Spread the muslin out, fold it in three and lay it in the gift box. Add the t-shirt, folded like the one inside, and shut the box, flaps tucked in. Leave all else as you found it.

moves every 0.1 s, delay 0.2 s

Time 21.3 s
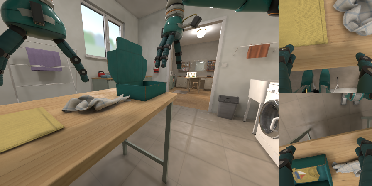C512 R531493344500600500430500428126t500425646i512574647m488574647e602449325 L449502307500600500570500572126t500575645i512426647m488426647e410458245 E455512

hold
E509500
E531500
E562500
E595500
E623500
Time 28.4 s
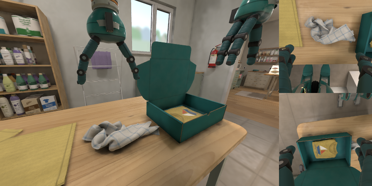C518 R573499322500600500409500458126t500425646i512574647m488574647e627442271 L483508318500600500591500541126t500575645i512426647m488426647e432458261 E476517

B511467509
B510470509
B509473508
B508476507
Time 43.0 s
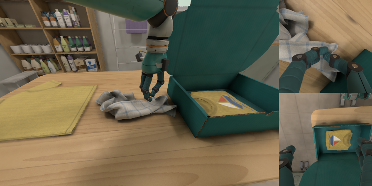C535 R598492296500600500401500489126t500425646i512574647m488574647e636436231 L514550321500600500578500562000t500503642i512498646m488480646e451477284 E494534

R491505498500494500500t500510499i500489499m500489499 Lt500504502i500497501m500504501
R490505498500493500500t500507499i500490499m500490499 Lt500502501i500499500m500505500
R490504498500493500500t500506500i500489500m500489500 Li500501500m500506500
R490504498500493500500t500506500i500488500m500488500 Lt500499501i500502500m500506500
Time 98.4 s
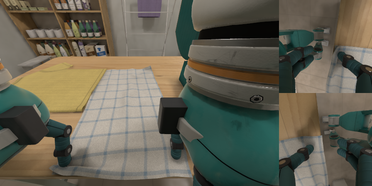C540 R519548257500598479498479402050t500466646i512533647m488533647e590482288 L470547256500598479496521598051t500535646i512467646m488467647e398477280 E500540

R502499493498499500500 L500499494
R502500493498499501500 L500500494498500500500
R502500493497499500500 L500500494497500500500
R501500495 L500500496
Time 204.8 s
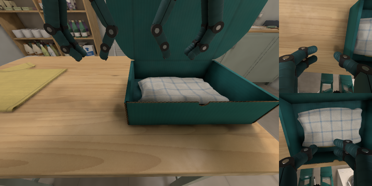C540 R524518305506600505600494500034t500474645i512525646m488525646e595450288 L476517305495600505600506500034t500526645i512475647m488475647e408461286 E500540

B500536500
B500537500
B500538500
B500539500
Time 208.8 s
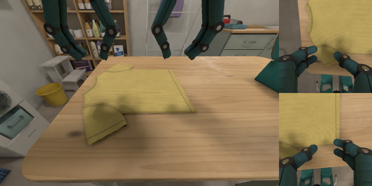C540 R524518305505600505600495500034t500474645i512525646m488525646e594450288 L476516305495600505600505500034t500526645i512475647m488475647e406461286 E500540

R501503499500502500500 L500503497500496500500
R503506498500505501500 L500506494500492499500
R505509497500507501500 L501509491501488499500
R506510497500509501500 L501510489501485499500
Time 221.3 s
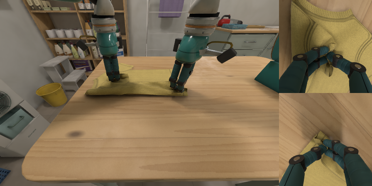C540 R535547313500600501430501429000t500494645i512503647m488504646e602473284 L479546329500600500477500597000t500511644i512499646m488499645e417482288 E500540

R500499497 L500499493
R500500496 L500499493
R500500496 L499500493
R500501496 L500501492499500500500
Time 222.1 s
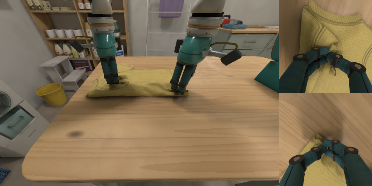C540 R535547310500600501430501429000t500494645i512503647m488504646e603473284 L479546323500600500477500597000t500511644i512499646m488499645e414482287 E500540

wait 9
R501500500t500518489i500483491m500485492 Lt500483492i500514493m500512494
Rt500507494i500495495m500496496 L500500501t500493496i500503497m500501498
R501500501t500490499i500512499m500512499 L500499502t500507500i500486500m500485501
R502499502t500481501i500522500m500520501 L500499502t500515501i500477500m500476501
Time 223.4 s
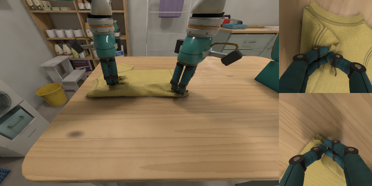C540 R535547310500600501430501429000t500494645i512503647m488504646e603473283 L479546323500600500477500597000t500511644i512499646m488499645e414482287 E500540

R502499502t500478502i500523501m500522501 L500499502t500518502i500475501m500475501
R502499502t500485502i500516501m500514501 L500499502t500512502i500484501m500485501
R502499502t500494500i500506500m500506500 L500499503t500505501i500494501
R502499502t500499500m500501500 Li500499500m500499500
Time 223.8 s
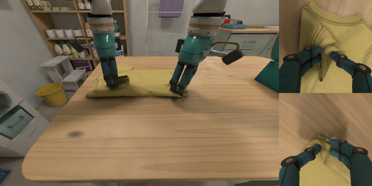C540 R536547310500600500430501429024t500479645i512520647m488520646e603472283 L479546323500600500477500597025t500522645i512481646m488480646e414482287 E500540

Rt500501500 L499499502
Lt500499500
hold
hold
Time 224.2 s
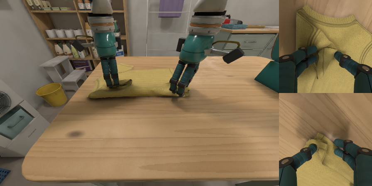C540 R536547311500600501430501429036t500473645i512526647m488526646e603472283 L479546324500600500477500597036t500527646i512474647m488474646e414482288 E500540

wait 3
R500499500502500498500 L501500499503500501500
R499498500504500496500e495494504 L501499499507500501500
R498498499507500493500 L500497498510501502500
R498497499509500491500 L500497497511501503500
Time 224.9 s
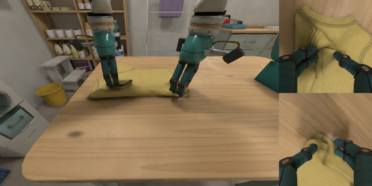C540 R536547311501600502430502429035t500474645i512526647m488526646e603472283 L479545324499600501477499597035t500526646i512474646m488474646e414482287 E500540

R498498498509499491500 L500497498512500503500
R498498498509499491500 L501498498513500503500
R498498498509499491500 L501498497513501503500
R498497499509498491500 L501497497512501503500
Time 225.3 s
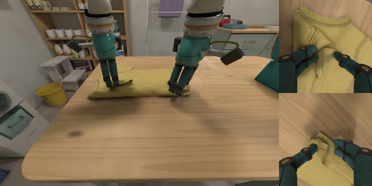C540 R536546311513598513431518430035t500474645i512526647m488526646e599470286 L479544324496598518478482596035t500526646i512474646m488474646e412481287 E500540

R498498499506498493500 L500498498509501502500
R499499499504499495500 L500499499506500501500
hold
R500500500
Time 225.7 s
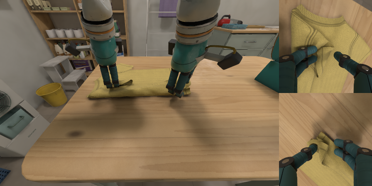C540 R535545310524594525436535431035t500474645i512526647m488526646e593469289 L479543323493594535480465591035t500526646i512474646m488474646e411481287 E500540

hold
hold
R500499500 L503499499499501500500
L506498498499502500500
R499497500 L510498498499503500500
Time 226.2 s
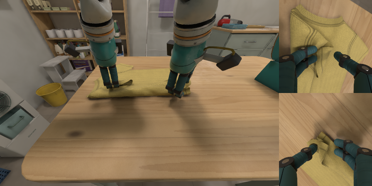C540 R535544310526593527437537432035t500474645i512526647m488526646e592469289 L479543323492593536480463591035t500526646i512474646m488474646e411481286 E500540

R499497500 L513499498498504500500
R499497500 L514499499498503500500
R500498500 L513500500499502500500
R500498500 L513501501499503499500
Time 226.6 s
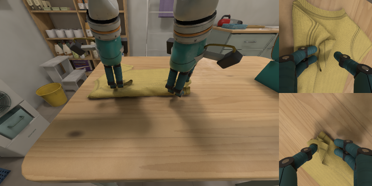C540 R535543310526593527437537432035t500474645i512526647m488526646e592469289 L484542322494594535484465592035t500526646i512474646m488474646e414481288 E500540

R500497500 L513501502498503499500
R500496500 L513502504498503500500
R500496500 L511503505498504500500
R500497500 L507503505
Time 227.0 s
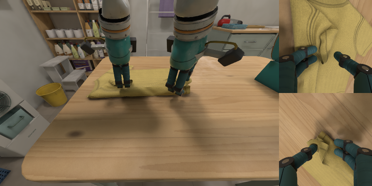C540 R535542310526593527437537432035t500474645i512526647m488526646e592468289 L490543323496594532488467594035t500526646i512474646m488474646e418481289 E500540

L504502504499502500500
R499499500 L501501502
L500500501
hold
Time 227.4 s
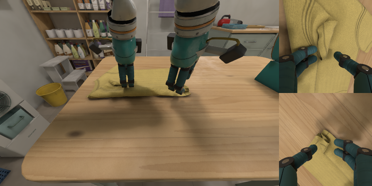C540 R535541310526593527437537432035t500474645i512526647m488526646e592467289 L493544325497595531492469595035t500526646i512474646m488474646e422482290 E500540

hold
R501502501
R501505502
R501507503499499501500 L500500501
R502507503 L499501502e499496501
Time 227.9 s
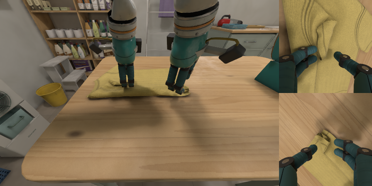C540 R535542311526593527437537432035t500474645i512526647m488526646e592468290 L492544325497595531492469595035t500526646i512474646m488474646e422482290 E500540

R503505505499499501500 L499501503
R504504507499498501500 L499501505
R505502508499498501500 L499500506500498499500
R505501508499498501500 L498500507500497499500
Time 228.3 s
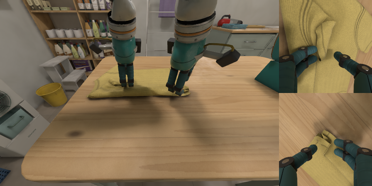C540 R536544312524593526438535430035t500474645i512526647m488526646e593469289 L492544326497595531492469595035t500526646i512474646m488474646e422480290 E500540

R505500507 L497501508500497500500
R506500507500499500500 L498501508500497500500
R506500507 L498500507500496500500
R505501507 L497500507500496500500
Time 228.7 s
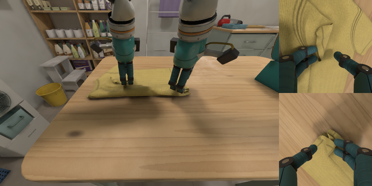C540 R538545316523594526439534428035t500474645i512526647m488526646e595469288 L491544329496595531488469594035t500526646i512474646m488474646e422481290 E500540

R505501507 L496500507500495500500
R505501507 L496500507500494500500
R504500506 L497500506500496500500
R503500504 L498500504500497500500
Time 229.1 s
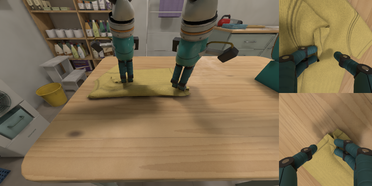C540 R540545319523594526440534428035t500474645i512526647m488526646e597468287 L490544332494595530481469593035t500526646i512474646m488474646e423481291 E500540

hold
hold
hold
hold
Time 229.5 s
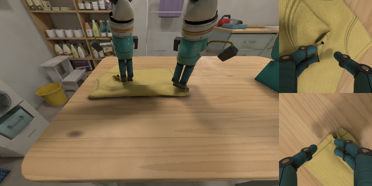C540 R541545320523594526440534428035t500474645i512526647m488526646e597468287 L489544334493595530477470593035t500526646i512474646m488474646e423481291 E500540

hold
L499500502
R501501501 L497501503500499500500
R501501502 L495501505500498500500
R502501503 L493501506
L493500507500499500500
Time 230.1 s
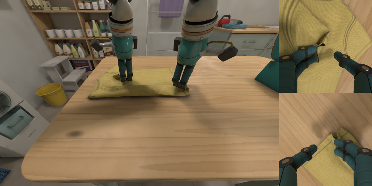C540 R541545321523594526440534428035t500474645i512526647m488526646e597468287 L488544334493595530477470592035t500526646i512474646m488474646e423481291 E500540

R502501502 L493500507500498500500
R502501503 L493500507
R502500503e500496500 L493500507
R502500503 L494500507
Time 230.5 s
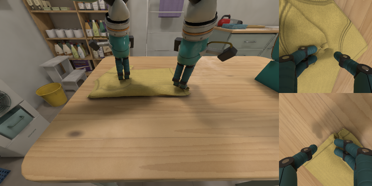C540 R542545322523594526440534428035t500474645i512526647m488526646e598468287 L485544337492595529474470592035t500526646i512474646m488474646e422481291 E500540

R502500503 L494500508
R502501503 L494501508
R502500503 L494500508
R502500503 L495500508
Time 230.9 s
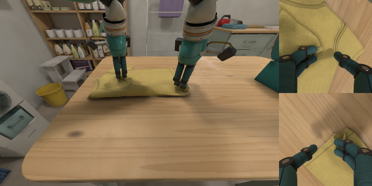C540 R543546323523594526440534428035t500474645i512526647m488526646e598468287 L482545341492595529474470592035t500526646i512474646m488474646e421480290 E500540

R502500503 L496500508501501500500
R502500503 L497500509501502500500
R502500503 L497500509500503500500
R502501503 L498500506
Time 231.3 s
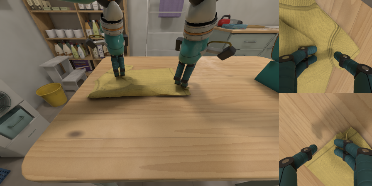C540 R544546324523594526440534428035t500474645i512526647m488526646e598468287 L480545344492595530475469592035t500526646i512474646m488474646e420480290 E500540

L499500504
R501500501
hold
hold
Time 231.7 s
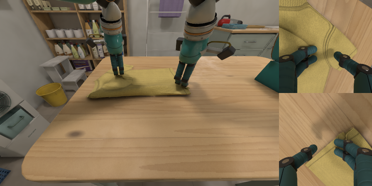C540 R545546325523594526440534428035t500474645i512526647m488526646e598468286 L480545347493595530477469592035t500526646i512474646m488474646e421480290 E500540

hold
R502500502 L499498501
R505500506 L498496502500501500500
R508500509 L498492503500502500500
R509500510 L499489503500503500500
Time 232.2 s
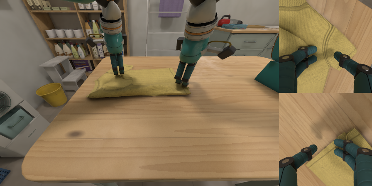C540 R545546326523594526440535428035t500474645i512526647m488526646e599468286 L479544347493595530477469592035t500526646i512474646m488474646e421480290 E500540

R507499509 L499486503500505500500
R505498507499499501500 L500485502499508500500
R502494506498497502500 L500484500498510500500
R500489505497495502500 L500485500496510500500
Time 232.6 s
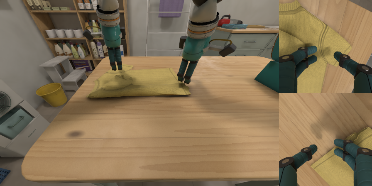C540 R548546330522594526440534428035t500474645i512526647m488526646e600467286 L479539348495595530484469594035t500526646i512474646m488474646e419477290 E500540

R500486503496494503500 L500487500495510500500
R501485502495493503500 L500490499494509500500
R501484502495492503500 L501492499494508500500
R500485501496492503500 L501493499495507500500
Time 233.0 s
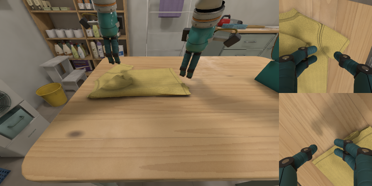C540 R549541332517596522444528422035t500474645i512526647m488526646e602465285 L479533348499597525498475597035t500526646i512474646m488474646e418473291 E500540

R500489500497494503500 L501495499496505500500
R500493500498496502500 L501497499497504500500
hold
hold
